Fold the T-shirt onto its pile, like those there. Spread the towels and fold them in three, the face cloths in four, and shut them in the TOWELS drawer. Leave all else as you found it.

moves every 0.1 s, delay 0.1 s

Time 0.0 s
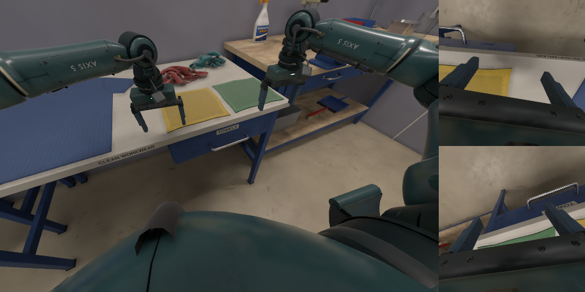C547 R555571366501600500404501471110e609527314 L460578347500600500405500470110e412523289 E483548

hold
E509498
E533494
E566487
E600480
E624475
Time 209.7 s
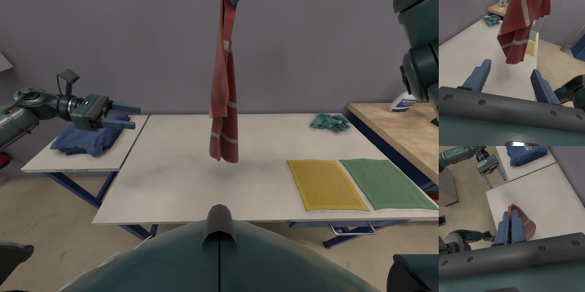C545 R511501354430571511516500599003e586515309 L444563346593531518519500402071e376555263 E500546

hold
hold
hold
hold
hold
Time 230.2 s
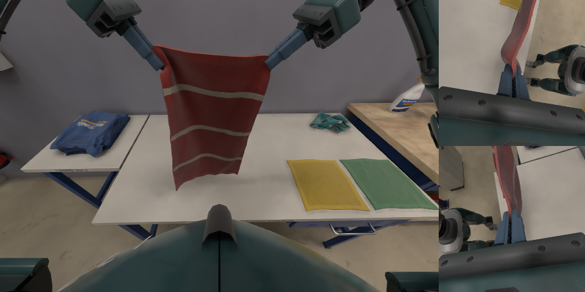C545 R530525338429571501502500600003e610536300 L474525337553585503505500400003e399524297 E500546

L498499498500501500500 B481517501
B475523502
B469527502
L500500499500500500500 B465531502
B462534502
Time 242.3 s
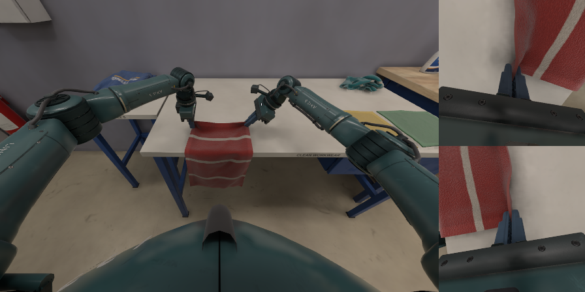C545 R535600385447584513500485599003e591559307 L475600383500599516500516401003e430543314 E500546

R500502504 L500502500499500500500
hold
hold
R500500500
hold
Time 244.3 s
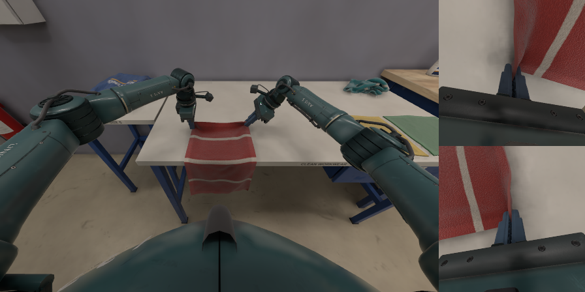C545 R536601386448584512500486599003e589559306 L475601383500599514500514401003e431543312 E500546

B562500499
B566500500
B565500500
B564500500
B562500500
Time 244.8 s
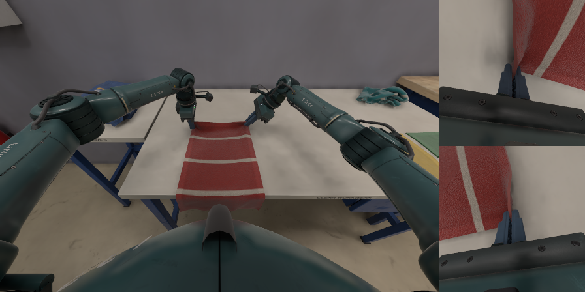C545 R536601386447584512500486599003e589559305 L475601383500599514500514401003e431543311 E500546

B557500500
B549500499
B540500499
B529500500
B518500500
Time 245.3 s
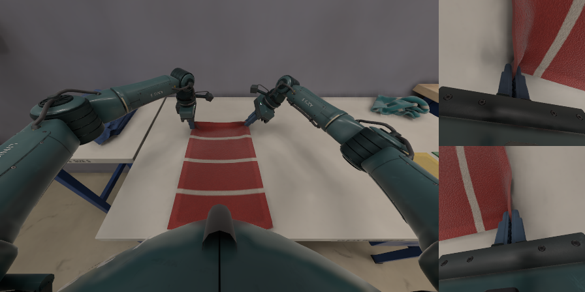C545 R536601386447584512500486599003e589559307 L475601383500599514500514401003e431543312 E500546

hold
hold
hold
hold
hold
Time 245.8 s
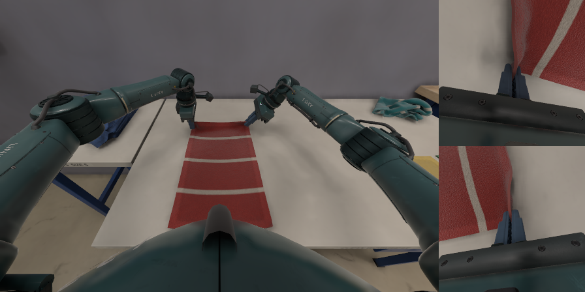C545 R536601386447584512500486599003e589559309 L475601383500599514500514401003e431543314 E500546

hold
R500500500500500500510 L500500500500500500510
R500501500500500500505 L500501500500500500505
R500502500500500500510 L501502500500500500511
R500502500 L501503500
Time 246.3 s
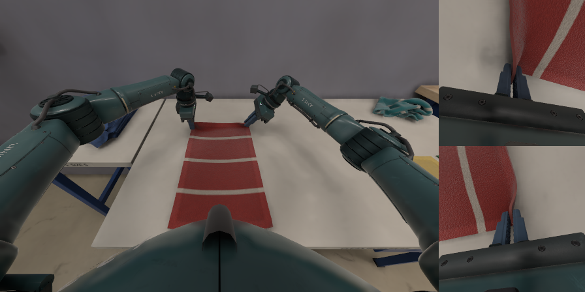C545 R536601386447584512500486599006e589559308 L475601383500599514500514401006e431543314 E500546

R500502500500500501524 L500502501500500500521
R500500501 L500500502
R501497503502500500512 L500497504502501498511
R502488506504500499500 L498488507504501494500
R503479506506500498500 L496479508506501492500
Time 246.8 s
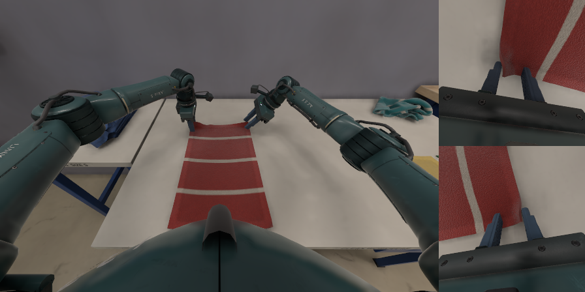C545 R536601387447584514500484599036e589559308 L475601384502599516500516401036e431543314 E500546

R503475497504500496500 L498475500504501492500
R503476485501500493500 L501476489500501494500
R503480476498501491500 L502480481498500497500
R502484472497501491500 L502483477497500498500
R501488472497501493500 L501487476497500499500
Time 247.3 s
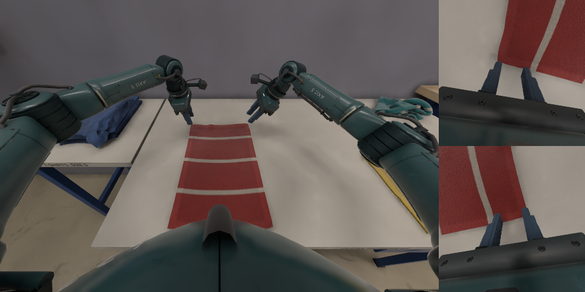C545 R537589381457589517499481598036e595554307 L475589380513597519501519402036e421540312 E500546

R501491474496502494500 L501491478497501499500
R501494479496502495500 L502494482497501500500
R500496485497501496500 L501496486497500500500
R500498492 L500498493
hold
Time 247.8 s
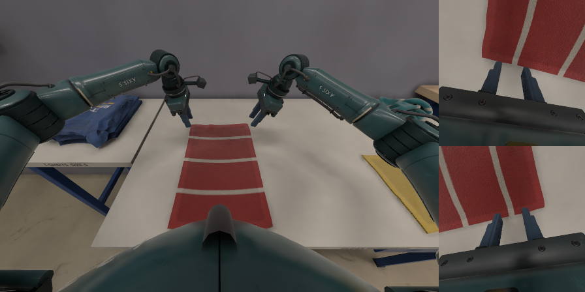C545 R538585370466593513500486599036e601551305 L475585370514598514500514401036e416538309 E500546

hold
L501500500
hold
hold
R499500500
L500500499
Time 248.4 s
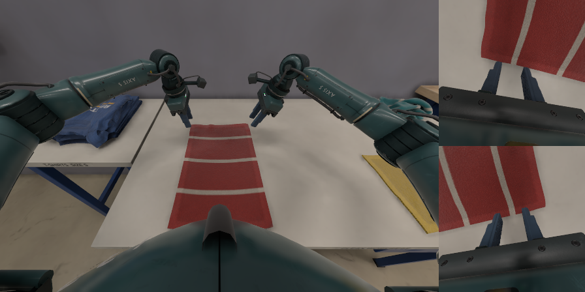C545 R538585370466593513500486599036e601551305 L476585370514598514500514401036e415538309 E500546

R499499499
hold
R500500500
hold
B495500500
R500500500 B483499500
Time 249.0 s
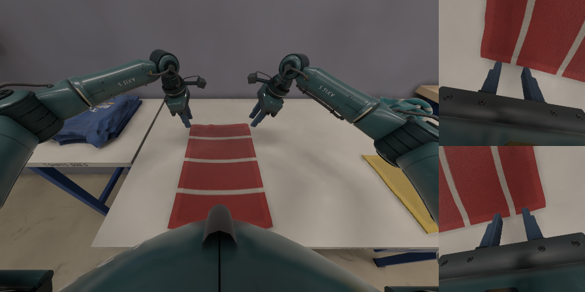C545 R537585370466593513500486599036e601551305 L476585370514598514500514401036e415538309 E500546

B471498499
B466497499
B473498500
B487499500
hold
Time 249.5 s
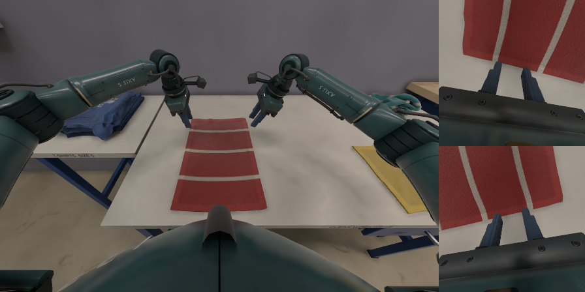C545 R537584370466593513500486599036e601551305 L476585370514598514500514401036e415538310 E500546

hold
hold
hold
L500500500
hold
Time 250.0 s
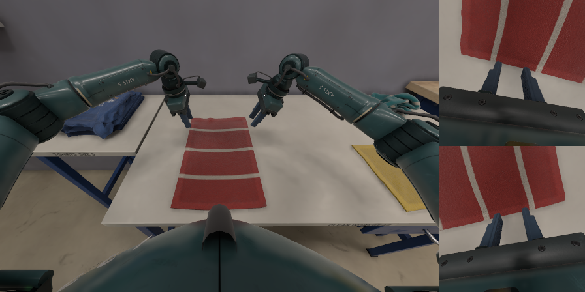C545 R537585370466593513500486599036e601551305 L476585370514598514500514401036e415538309 E500546

hold
R500500499 L500500499
R500500492499500499500 L500500492499500500500
R500500484499500497500 L499500484
R500501474498500496500 L499500474498500500500
R500502466497500495500 L498501467497500500500
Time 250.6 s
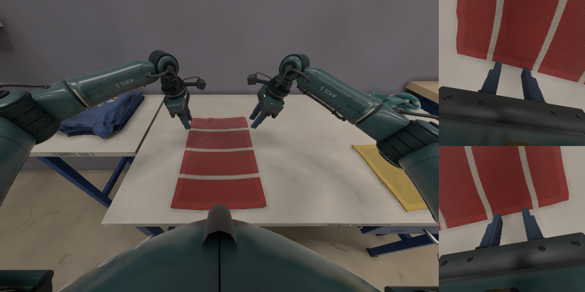C545 R537585366468594512500487599036e602551304 L476585366514598513500513401036e413538308 E500546

R500502460496501494500 L499502460496500500500
R500502456496501494500 L499502456496500500500
R500503454496500494500 L499503454496500500500
R500504454496500494500 L499503454496500500500
R500505455496500495500 L499504455
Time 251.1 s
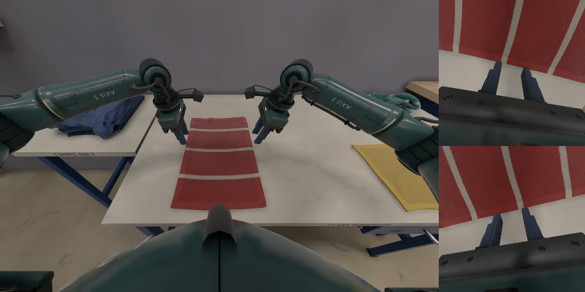C545 R537586345477597507500492600036e609551299 L475586345514599508500508400036e403539302 E500546

R500506454497500496500 L500505454497500500500
R500507455497500497500 L500507455497500500500
R499510456497500498500 L500509457497500500500
R499514457497500498500 L500513458497500500500e490503491
R499516459 L501517458e494505493
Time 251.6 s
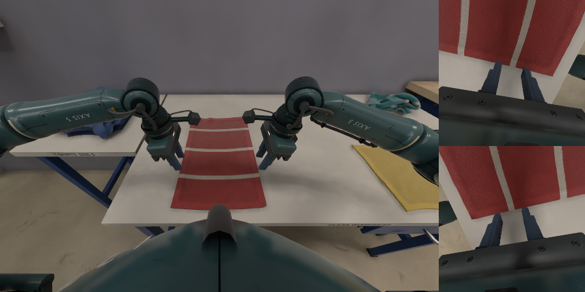C545 R537589321484599503500497600036e614553294 L475589321514599503501503400036e396541296 E500546

R500517463498500499500 L501518463498501500500e494507494
R500517468 L501517467
R499514475499500499500 L500513475499500500500
R499510482 L501510482
R500505491 L501506491
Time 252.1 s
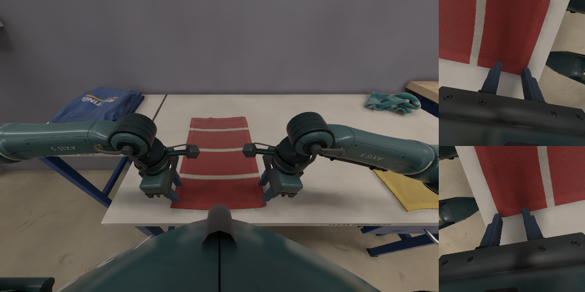C545 R536597303486599501500499600036e617557290 L475597302514599501500501400036e393544293 E500546

hold
hold
hold
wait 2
R500501501 L499500501
hold
